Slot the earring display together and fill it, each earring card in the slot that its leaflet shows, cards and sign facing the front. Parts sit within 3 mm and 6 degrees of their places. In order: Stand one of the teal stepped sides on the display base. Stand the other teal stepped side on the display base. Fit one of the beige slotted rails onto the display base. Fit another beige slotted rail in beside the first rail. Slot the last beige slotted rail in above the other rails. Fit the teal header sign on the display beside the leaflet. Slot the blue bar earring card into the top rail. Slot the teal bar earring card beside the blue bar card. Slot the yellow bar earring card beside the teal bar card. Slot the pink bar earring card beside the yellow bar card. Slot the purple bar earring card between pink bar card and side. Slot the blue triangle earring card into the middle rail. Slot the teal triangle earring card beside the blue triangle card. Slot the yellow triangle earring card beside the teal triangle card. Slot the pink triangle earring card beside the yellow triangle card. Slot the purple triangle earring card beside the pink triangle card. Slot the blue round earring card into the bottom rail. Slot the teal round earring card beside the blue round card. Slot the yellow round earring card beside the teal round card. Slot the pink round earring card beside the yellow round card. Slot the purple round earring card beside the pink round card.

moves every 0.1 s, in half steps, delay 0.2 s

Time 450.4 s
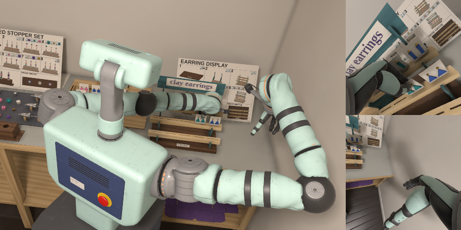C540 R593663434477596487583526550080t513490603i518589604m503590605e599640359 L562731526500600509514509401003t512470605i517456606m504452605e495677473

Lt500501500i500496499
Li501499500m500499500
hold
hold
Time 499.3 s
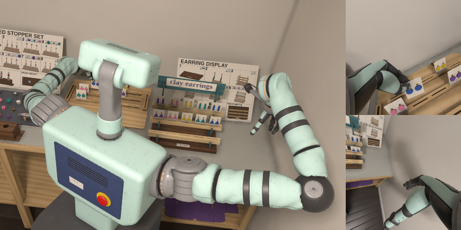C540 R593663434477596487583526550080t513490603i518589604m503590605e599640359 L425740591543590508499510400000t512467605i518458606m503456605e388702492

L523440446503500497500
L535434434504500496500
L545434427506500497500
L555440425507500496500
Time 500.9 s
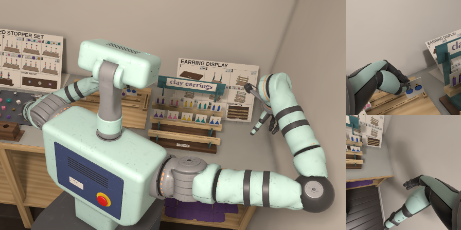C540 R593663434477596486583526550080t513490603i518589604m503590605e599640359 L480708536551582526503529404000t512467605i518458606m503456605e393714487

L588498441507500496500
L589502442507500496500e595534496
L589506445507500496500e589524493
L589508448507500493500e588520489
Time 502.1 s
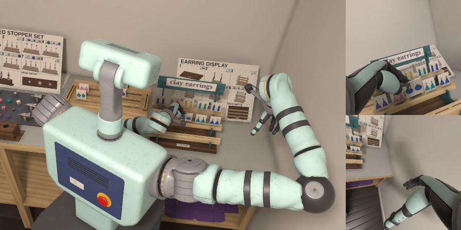C540 R593663434477596487583526550080t513490603i518589604m503590605e599640359 L542717504558571540507544411000t512467605i518458605m503456605e450725480

L586546485507502496500e565474483
L581552493506500494500e564468485
L569558504e561458499
L555558516e555448510
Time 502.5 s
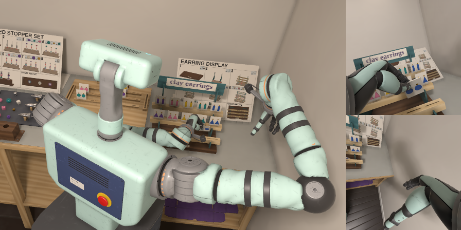C540 R593663434477596487583526550080t513490603i518589604m503590605e599640359 L562727501560567544509550414000t512467605i518458606m503456605e465719476

L534544523e541454510
L516528524e525468509
L503514514e513482507
hold
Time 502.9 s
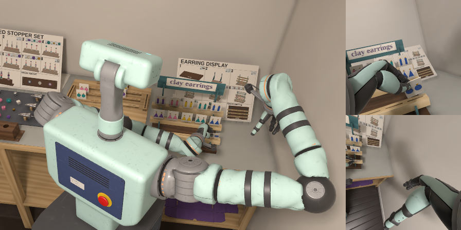C540 R593663434477596487583527550080t513490603i518589604m503590605e599640359 L572738505560566544509550414000t512467605i518458606m503456605e475710477

hold
hold
hold
hold
L496498501
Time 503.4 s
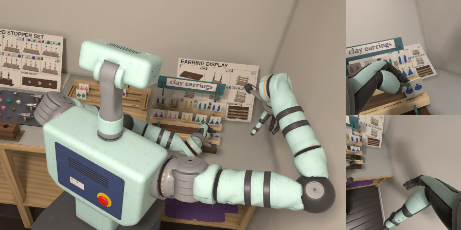C540 R593663434477596487583526550080t513490603i518589604m503590605e599640359 L572738505560567544509549413000t512467605i518458606m503456605e475709478

L494498503
hold
hold
L496496499
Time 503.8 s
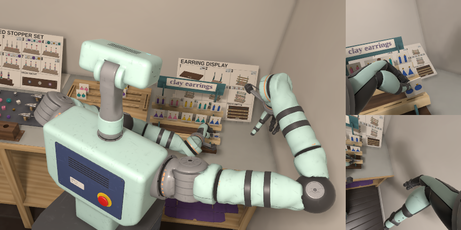C540 R593663434477596487583526550080t513490603i518589604m503590605e599640359 L572738505560567544509549413000t512467605i518458606m503456605e474709478

hold
L497498500
L496502501497500500500
L496504501496500501500e504490507
L497504503e506486508
L496502504e506488506
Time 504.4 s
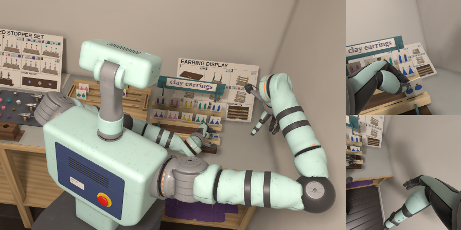C540 R593663434477596487583526550080t513490603i518589604m503590605e599640359 L571739506560568543508548412000t512467605i518458606m503456605e474709479

L496500504e504490504
L497498508492500500500e503488508
L497494514476500501500e497486517
L499492518466500503500
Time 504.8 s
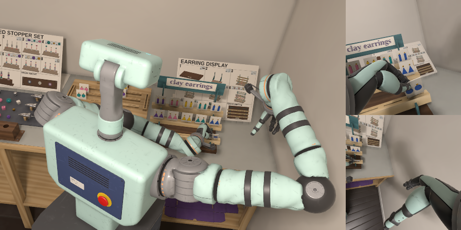C540 R593663434477596487583526550080t513490603i518589604m503590605e599640359 L571740507560569541508545411000t512467605i518458606m503456605e475706481

L496490521463500503500
L494492520465500501500
L494496520466500503500
L497496517473500507500
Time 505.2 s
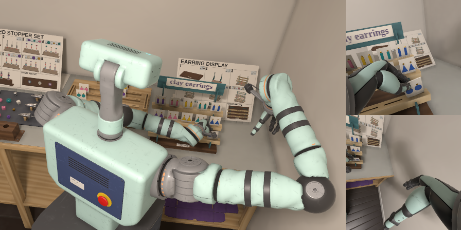C540 R593663434477596487583526550080t513490603i518589604m503590605e599640359 L571740511559579519508517402000t512467605i518458606m503456605e473704485

L503496508483500514500e520472503
L507498501493496518500e537460492
L510500499496486518500e552458473
L508500497497482514500e552462465
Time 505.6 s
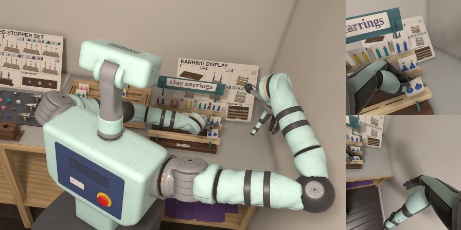C540 R593663434477596487583526550080t513490603i518589604m503590605e599640359 L572740513551585510508507401000t513467605i518458606m503456605e477698486

L503502497500488508500e535476473
L499500499503494503500t502487496
hold
hold
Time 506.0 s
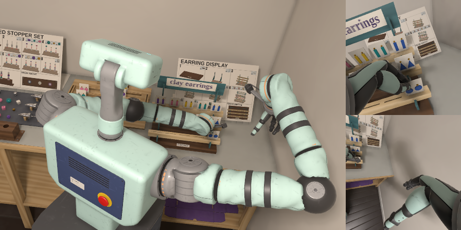C540 R593663434477596487583526550080t513490603i518589604m503590605e599640359 L573742513544589514517507402000t512466605i518458606m503455605e484693481

hold
hold
Lt501493498i500503499m500503499
Lt500499500i500501500m500501500
Lt500501500i500499500m500499500
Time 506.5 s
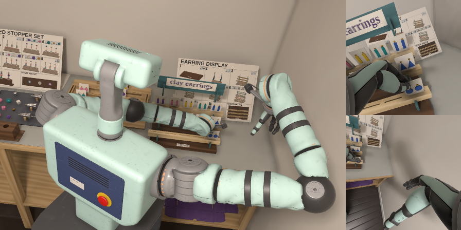C540 R593663434477596487583526550080t513490603i518589604m503590605e599640359 L573742513544589514517507402000t512466605i518458606m503455605e484693480

Lt500501500i500498501m500498500
Lt500502499i500498500m500497499
Lt500502499i500497500
Lt501507500i499489500m500493500
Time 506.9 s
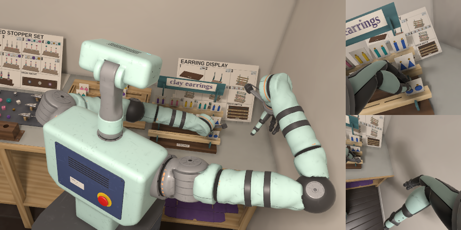C540 R593663434477596487583526550080t513490603i518589604m503590605e599640359 L573742513544589514517507402001t512468605i518456606m503453605e484693480

Lt501506500i500491500m500495501
Lt501504500i500495500
Lt500501500
hold
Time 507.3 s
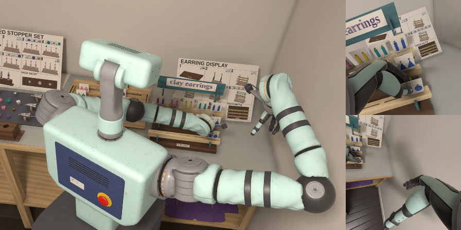C540 R593663434477596487583526550080t513490603i518589604m503590605e599640359 L573742513544589514517507402014t513474605i518447606m503447606e484693480

hold
L497484500499508501500e497488514
L499472499500518503500e487482530
L493460496501524504500e479482538
L484446490501526504500
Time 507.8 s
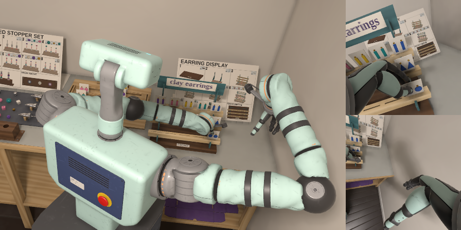C540 R593663434477596487583527550080t513490603i518589604m503590605e599640359 L574739513543589511511508401014t512474605i518447606m503447606e483691484

L459438482500516503500
L431436476500506503500
L410446489
L400458504499500504500e425506549
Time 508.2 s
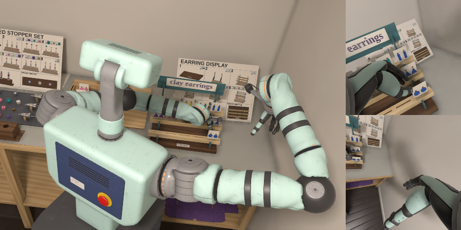C540 R593663434477596487582527550080t513490603i518589604m503590605e599640359 L565727509542590507498509400014t512474605i518447606m503447606e472690495

L395470517499498507500e421500545
L395480525e415500539
L397486532500500506500
L395490537501500507500
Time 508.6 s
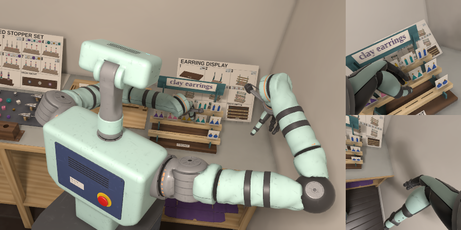C540 R593663434477596487582527550080t513490603i518589604m503590605e599640359 L543720512540591507498509400014t512474605i518447606m503447606e453691505

L395494539500498506500
L397498541500498506500
L398500542500500506500e401482511
L398502545500500506500
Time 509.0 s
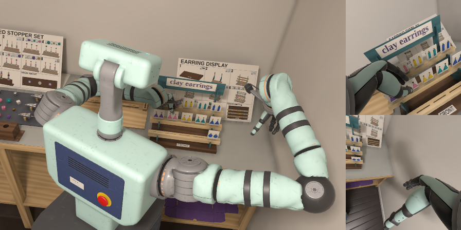C540 R593663434477596487582527550080t513490603i518589604m503590605e599640359 L521719520537593508498510400014t512474605i518447606m503447606e431691510

L398502548500498506500
L401504548500498506500
L402506546500500506500
L402510546500500506500
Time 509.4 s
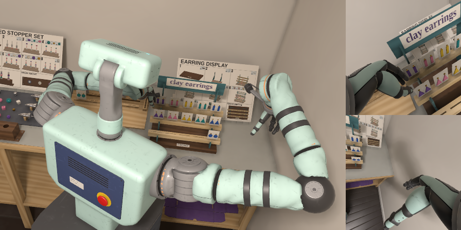C540 R593663434477596487583527550080t513490603i518589604m503590605e599640359 L496720532533594508497510401014t512474605i518447606m503447606e409686509

L404510548e414464473
L405510549501500504500e422460470
L405512549501500504500e429462466
L405512549501498504500
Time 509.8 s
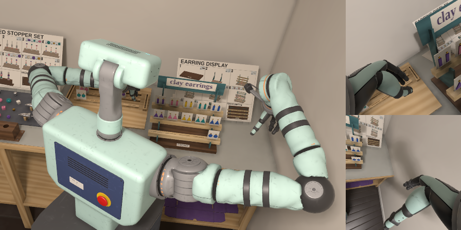C540 R593663434477596487583527550080t513490603i518589604m503590605e599640359 L477723541530595508497510401014t512474605i518447606m503447606e389678503

L405514549501498504500
L405518549501500504500
L405518549500500506500
L408518549
